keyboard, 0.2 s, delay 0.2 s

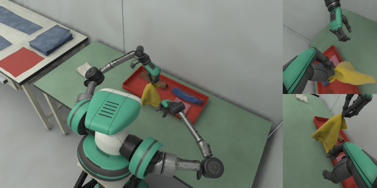R 160 1078 784, -11 99 3, -15 -4 99, 36, tips 15 21 124, 23 72 125, 6 72 125, -10 40 66, -21 39 60. L 98 989 967, 5 100 7, -83 1 56, 0, tips 15 -40 125, 23 -52 126, 7 -52 125, -10 -43 56, -22 -42 51. Base. Camera 1274, 2 76 65, 100 -3 0

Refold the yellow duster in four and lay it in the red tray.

R> d3 f9 s5 i1 e4 j6 L> a12 r7 s9 k1 q1
